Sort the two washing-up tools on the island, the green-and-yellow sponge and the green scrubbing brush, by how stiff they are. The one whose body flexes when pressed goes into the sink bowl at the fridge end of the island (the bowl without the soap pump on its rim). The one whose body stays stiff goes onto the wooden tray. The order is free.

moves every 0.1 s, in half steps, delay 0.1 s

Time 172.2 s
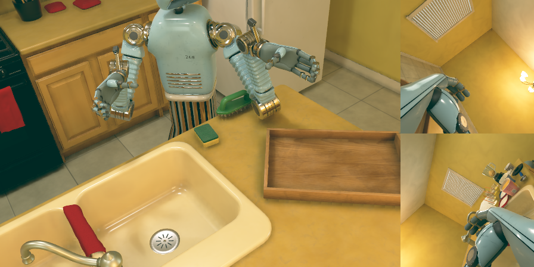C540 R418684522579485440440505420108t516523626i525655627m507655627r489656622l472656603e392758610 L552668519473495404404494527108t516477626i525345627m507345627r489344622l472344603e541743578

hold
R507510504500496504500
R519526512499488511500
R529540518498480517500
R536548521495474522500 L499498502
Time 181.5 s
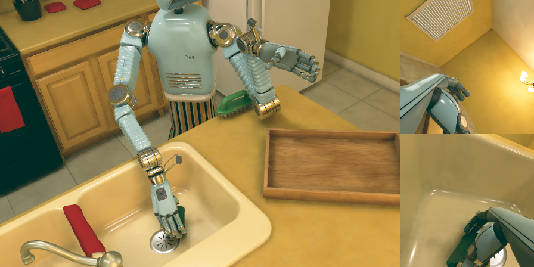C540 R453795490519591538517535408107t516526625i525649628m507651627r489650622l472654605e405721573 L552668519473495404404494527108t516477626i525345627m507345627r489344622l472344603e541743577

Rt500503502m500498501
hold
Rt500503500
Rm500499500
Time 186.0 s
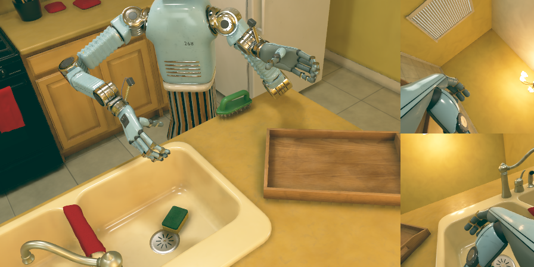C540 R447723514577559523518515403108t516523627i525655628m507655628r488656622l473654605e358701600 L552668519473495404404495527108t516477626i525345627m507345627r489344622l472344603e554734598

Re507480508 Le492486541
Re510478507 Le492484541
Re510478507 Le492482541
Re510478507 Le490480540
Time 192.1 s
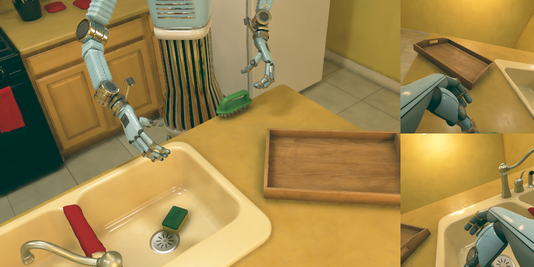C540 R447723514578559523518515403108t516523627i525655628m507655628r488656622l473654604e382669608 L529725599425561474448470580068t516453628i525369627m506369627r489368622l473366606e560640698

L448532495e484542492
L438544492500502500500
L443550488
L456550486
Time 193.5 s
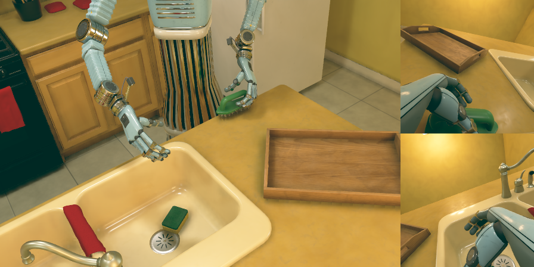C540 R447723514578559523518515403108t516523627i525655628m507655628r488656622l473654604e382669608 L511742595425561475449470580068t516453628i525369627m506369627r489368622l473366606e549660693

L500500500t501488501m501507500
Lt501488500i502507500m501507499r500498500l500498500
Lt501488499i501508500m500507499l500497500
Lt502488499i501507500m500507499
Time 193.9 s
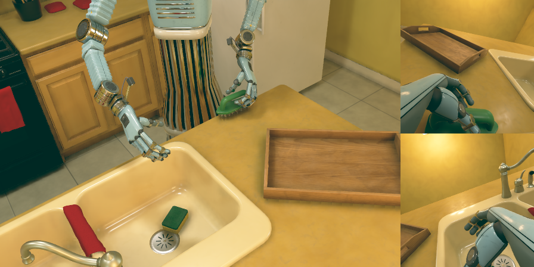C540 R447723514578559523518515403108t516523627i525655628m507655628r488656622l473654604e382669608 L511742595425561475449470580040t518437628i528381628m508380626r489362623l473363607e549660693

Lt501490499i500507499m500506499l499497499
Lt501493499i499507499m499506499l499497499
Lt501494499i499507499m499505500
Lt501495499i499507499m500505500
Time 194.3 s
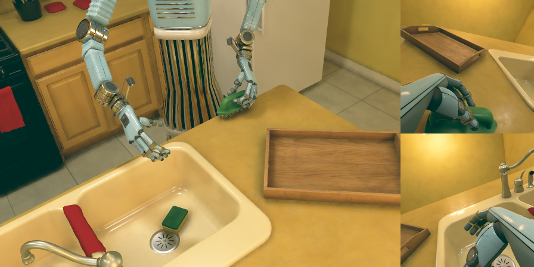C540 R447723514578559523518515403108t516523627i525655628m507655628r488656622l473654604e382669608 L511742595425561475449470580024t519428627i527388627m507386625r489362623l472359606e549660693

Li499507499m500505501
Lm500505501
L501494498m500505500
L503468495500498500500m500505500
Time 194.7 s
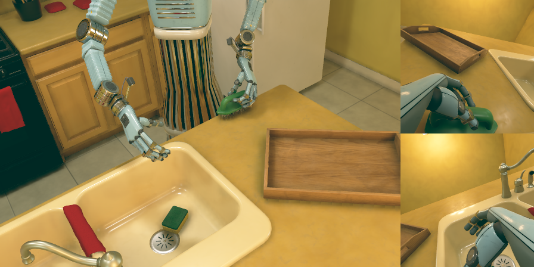C540 R447723514578559523518515403108t516523627i525655628m507655628r488656622l473654604e382669608 L511742595425561475448470580020t519427627i527389627m507392626r489362623l472359606e549660693

L506438489500496500500m500506499e545466492
L511414483500496500500e559456483
L517404473500494500500e560454480
L525418452498488499500e552476466
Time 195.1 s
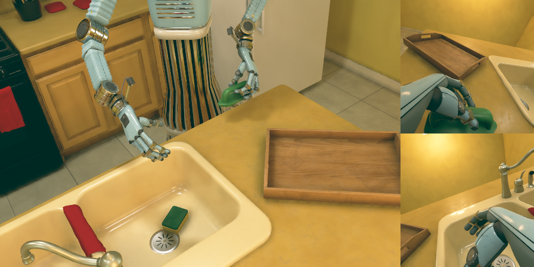C540 R447723514578559523518515403108t516523627i525655628m507655628r488656622l473654604e383669608 L513727592426562473446469578018t519428627i527390627m507396626r489362623l472359606e558653691

L536442433498482499500e540502451
L544468417499476502500e526526442
L549488411499474502500e516540436
L552496410498474499500e510544435
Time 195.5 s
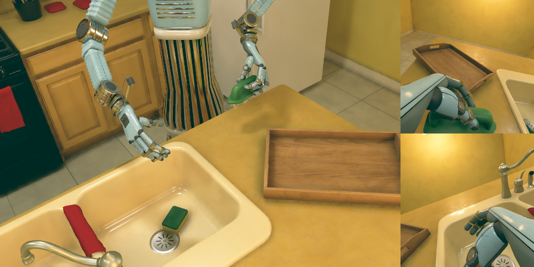C540 R447723514577559523518515403108t516523627i525655628m507655628r488656622l473654604e382669608 L522717576431561462435469569018t519428627i527390627m507396626r489362623l472359606e567652681

L552496410498474499500e504544432
L550496409498474499500e499544429
L549496411501474498500
L549496411501474498500
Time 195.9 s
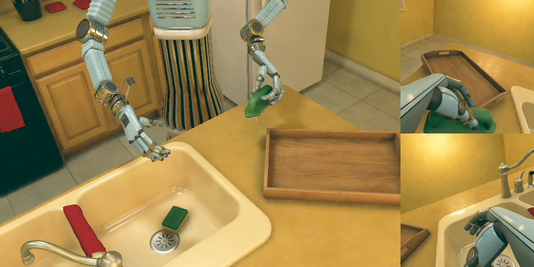C540 R447723514577559523518515403108t516523627i525655628m507655628r488656622l473654604e382669608 L534716555439561449423470556018t519428627i527390627m507396626r489362623l472359606e569662666

L549496411498474499500e489538422
L552496410498474499500
L552496410501474498500
L549496411501474498500
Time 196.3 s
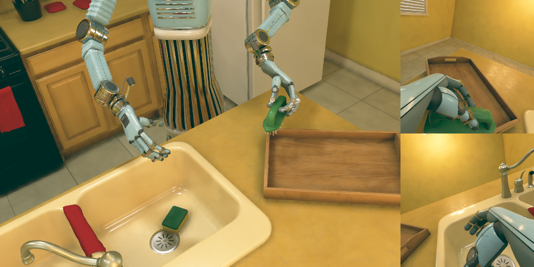C540 R447723514577559523518515403108t516523627i525655628m507655628r488656622l473654604e382669608 L545716535450561439413470540018t519428627i527390627m507396626r489362623l472359606e567670648

L547500412498474499500e473522413
L546522418498478499500e471518419
L540548428501482498500e465520429
L527568453501488498500e463520451
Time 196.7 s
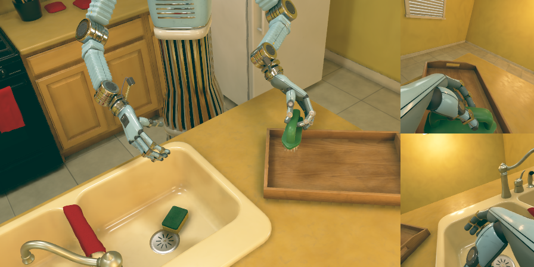C540 R447723514577559523517515403108t516523627i525655628m507655628r488656622l473654604e382669608 L556719515462561431408469524018t519428627i527390627m507396626r489362623l472359606e561675630

L516576474e466518471
L508572489e471516482
L506560494e475514487
L504544497e482510491
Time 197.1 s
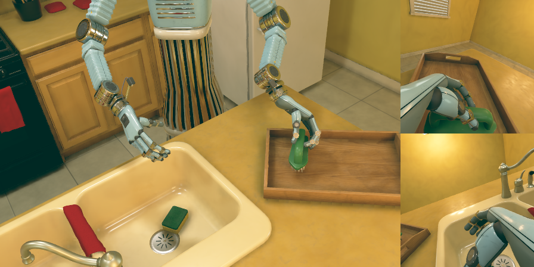C540 R447723514577559523517515403108t516523627i525655628m507655628r488656622l473654604e382669608 L560734509465562430407470520018t519428627i527390627m507396626r489362623l472359606e554679621

L501530498e488506493
L502514501e493502496
Le498500499
hold
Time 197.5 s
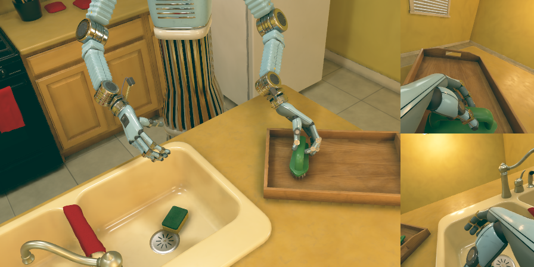C540 R447723514578559523518515403108t516523627i525655628m507655628r488656622l473654604e383669608 L561740508465562430407470520018t520428627i527390627m507396626r489362623l472359606e551680620

hold
Lt499505500i500494500m500495500
Lt498512501i499493501m500493502
Lt498512501i499493501m499493502
L499500502t499511500i500493500m499493501
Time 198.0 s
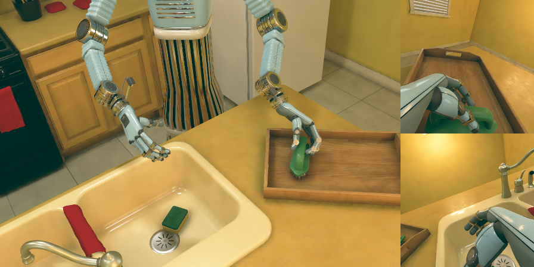C540 R447723514578559523518515403108t516523627i525655628m507655628r488656622l473654604e383669608 L560740509465562430407470520030t518435628i527385628m507391627r489362623l472359606e551680620

Lt499507500i500493500m499494501
Lt500505500i500494500m500494501
Lt500503500i499496500m500494500
Lm501495500
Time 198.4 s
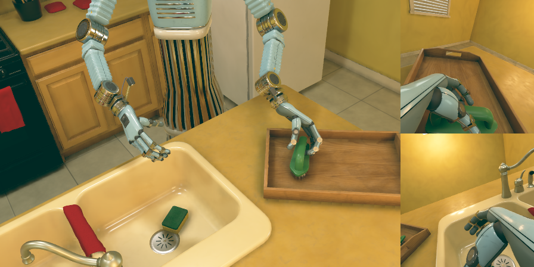C540 R447723514578559523518515403108t516523627i525655628m507655628r488656622l473654604e383669608 L560740509465562430407470520047t517444628i526377628m506384629r489362623l472359606e551680620

Lm501495499
Lm500495499
Lm500495499
Lm500495499
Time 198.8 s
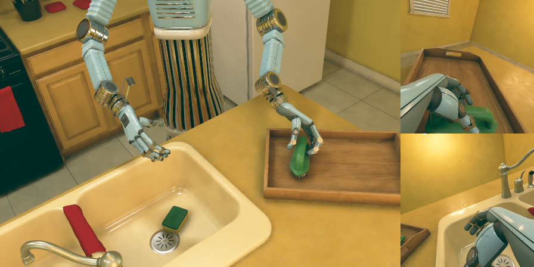C540 R447723514578559523518515403108t516523627i525655628m507655628r488656622l473654604e383669608 L560740509465562430407470520052t517445628i526376628m507377628r489362623l472359606e551680620

L500494500t499507500i499494500m500494500r500508500l500506500
L502472505t499519499i499483500m500483500r500496500l500496500
L505448512t499524500i499475500m500475500r500483500l500485497
L505426521t500524499m500480499e537482524
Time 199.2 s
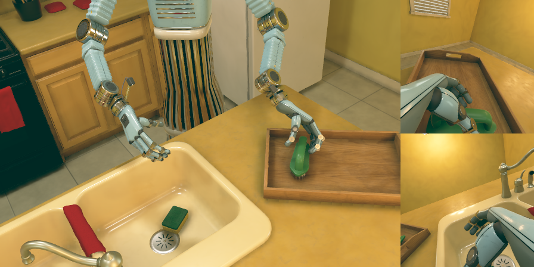C540 R447723514578559523518515403108t516523627i525655628m507655628r488656622l473654604e382669608 L561736509465562430407470520075t517456628i525365628m507364628r489362623l472358606e552680621

L501416528t500513499i500487499m500485499r500487499l499488495e542478531
L489420542t500511498i500493500r500495499l500498500e536480539
L477430556e526486545
L465446565i500498500r500499500e516494551
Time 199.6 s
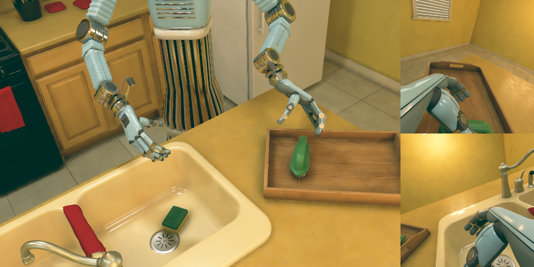C540 R447723514577559523518515403108t516523627i525655628m507655628r488656622l473654604e382669608 L560719517465562430407470520108t516475627i525346628m507345627r489345622l472343602e560676628

L461460565t500501499e508498549
L467472555e501500541
L474482541e500500530
L486492522
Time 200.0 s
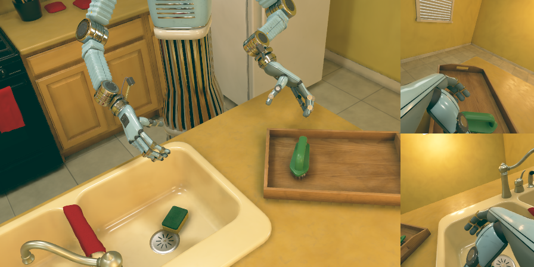C540 R447723514578559523518515403108t516523627i525655628m507655628r488656622l473654604e382669608 L552711530465562430407470520108t517476627i525345628m507345627r489344622l472344603e562675638

L494498506
hold
hold
hold
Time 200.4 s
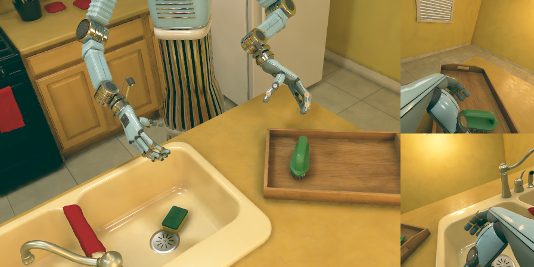C540 R447723514578559523518515403108t516523627i525655628m507655628r488656622l473654604e382669608 L551710532465562430407470520108t517476627i525345628m507345627r489344622l472344603e562675640

hold
hold
hold
hold
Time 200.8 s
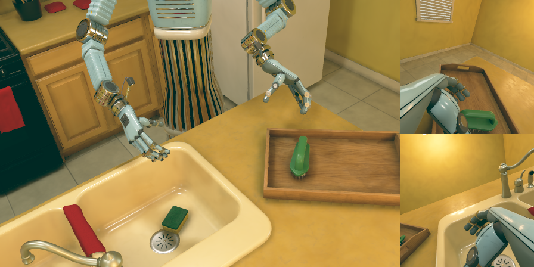C540 R447723514578559523518515403108t516523627i525655628m507655628r488656622l473654604e382669608 L551710532465562430407470520108t517476627i525345628m507345627r489344622l472344603e562675640

hold
hold
hold
hold
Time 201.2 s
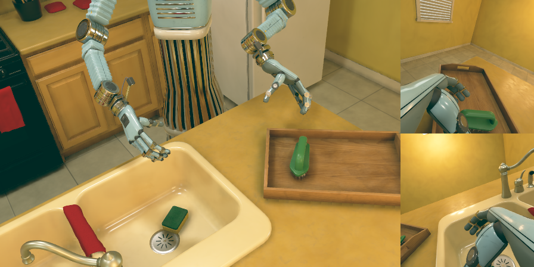C540 R447723514578559523518515403108t516523627i525655628m507655628r488656622l473654604e382669608 L551710532465562430407470520108t517476627i525345628m507345627r489344622l472344603e562675640

done
